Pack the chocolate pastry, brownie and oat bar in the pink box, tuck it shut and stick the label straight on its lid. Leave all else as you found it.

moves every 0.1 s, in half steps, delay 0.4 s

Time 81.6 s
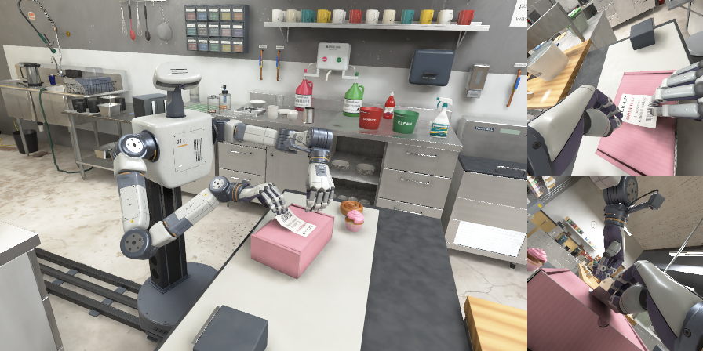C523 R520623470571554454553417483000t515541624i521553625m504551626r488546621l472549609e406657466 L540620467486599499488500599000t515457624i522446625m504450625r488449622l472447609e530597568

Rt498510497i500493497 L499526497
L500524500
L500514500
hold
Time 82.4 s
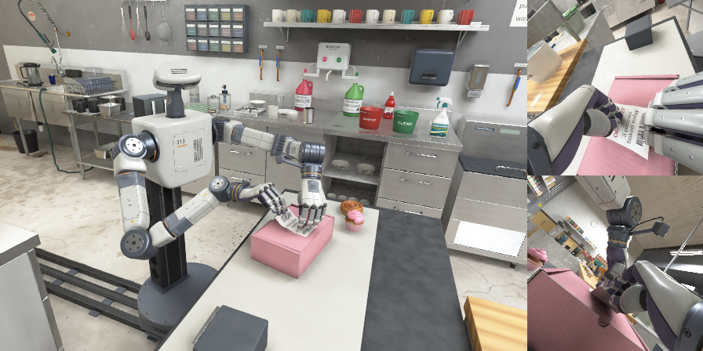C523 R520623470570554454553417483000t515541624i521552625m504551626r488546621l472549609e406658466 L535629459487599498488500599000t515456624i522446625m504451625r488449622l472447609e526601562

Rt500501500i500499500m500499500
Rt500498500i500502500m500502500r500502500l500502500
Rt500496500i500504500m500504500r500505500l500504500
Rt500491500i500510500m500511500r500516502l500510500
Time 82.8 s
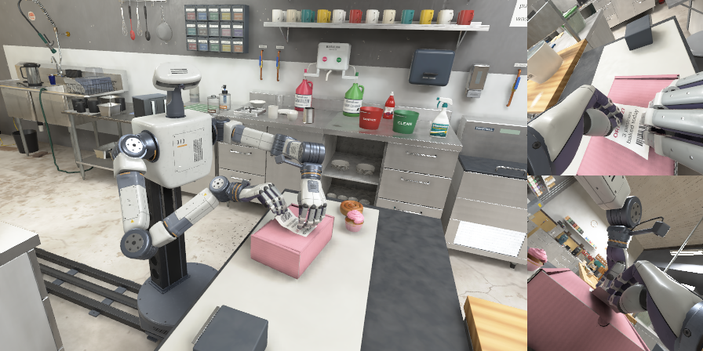C523 R520623470570554454553417483000t515541624i521552625m504551626r488546621l472549609e406658466 L535629459487599498488500599000t515455624i521447626m504451624r488449622l472447609e526601562

Rt500488500m500511500r500514501l499512500
Rt500489499r500508500l500509500
Rt500492499r500504499l500507500
Rr500503500l500504500
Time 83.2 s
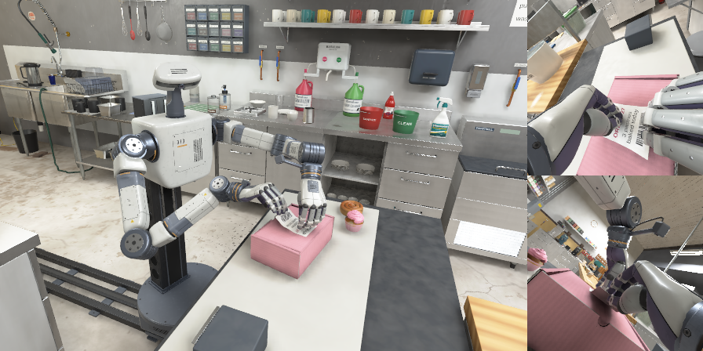C523 R520623470570554454553417483000t515539624i521554625m504553626r488548621l473551609e406658466 L535629459487599498488500599000t515455623i521446626m504451624r488449622l472447609e526601562

Rt499498500l500503500
R496500502t499500500
R492500505t499502500
R489500507t499503500e493498496
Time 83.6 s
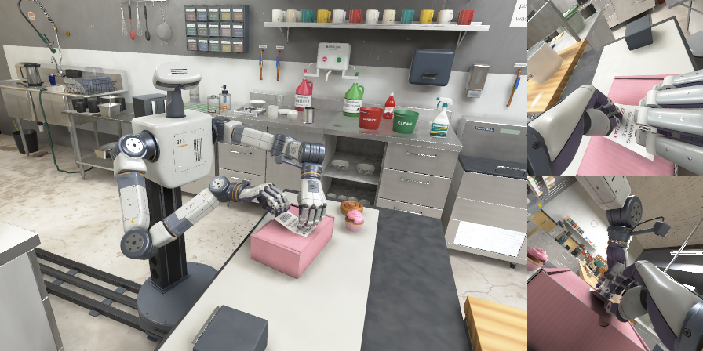C523 R521623470570554454553417483021t516527624i521563625m504563626r488561621l472563609e406658466 L535629459487599498488500599000t515455623i521446626m504451624r488449622l472447609e526601562

R486500508t500504500e490498496
R487500509
R487502509t500503501
R487502509 Lt501493497i500506498m500501500
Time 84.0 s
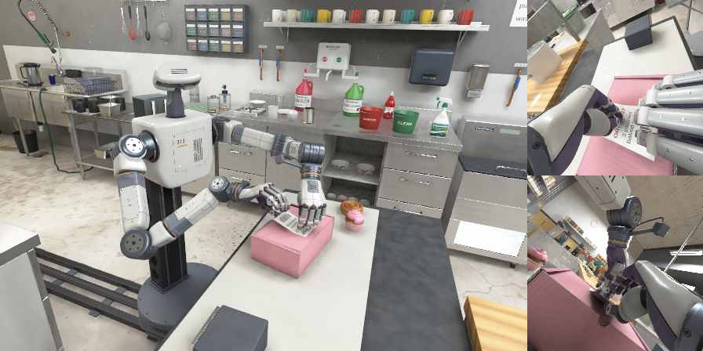C523 R520623470571554454553417483023t515526624i521563625m504563626r488564622l472566609e406658466 L535629459487599498488500599000t515455624i521446626m504451624r488450621l472447609e526601562

R487500509 Lt500499499i500503499m500499500
R491500506 Li500502499
Lt500499499m500499501
R500502500
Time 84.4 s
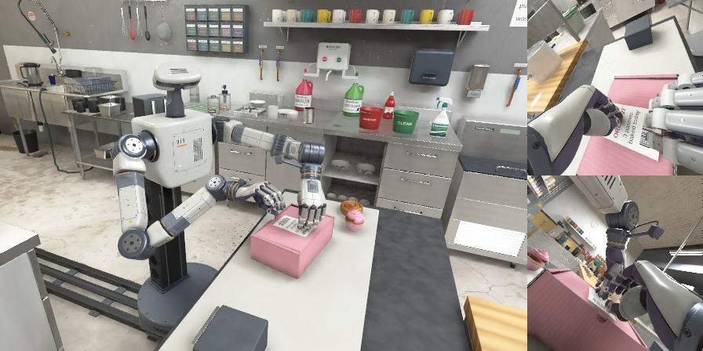C523 R517623472570554454553417483019t515529624i521563625m504563626r488564622l472566609e404658466 L535629459487599498488500599000t515455624i521446626m504451624r488450622l472447609e526601562

hold
hold
hold
hold
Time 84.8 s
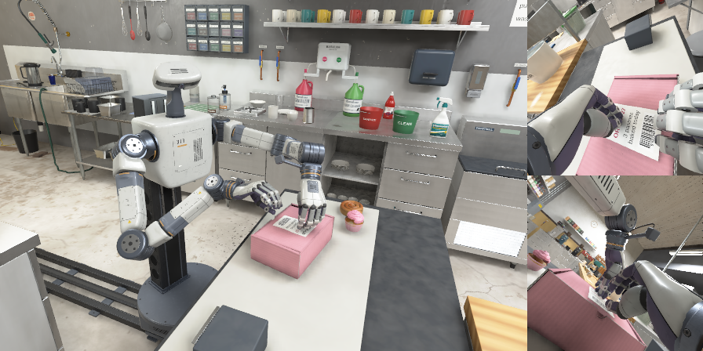C523 R515623473570554454553417483018t515531625i521563625m504563626r488564622l472566609e403659466 L535629459487599498488500599000t515457623i521446625m504451624r488450621l472447609e526601562

hold
R503502499
hold
Lm500500501
hold
Lt500497500i500503500
R499500497 L502506501i500503499
R491490485 L502492501
R481480467 L498476503i499503499
R466466441e460466454 L479470515
R454456424e444452443 L457480527m500500499
R448450410 L460504527
R449458404 L476522516i500503499
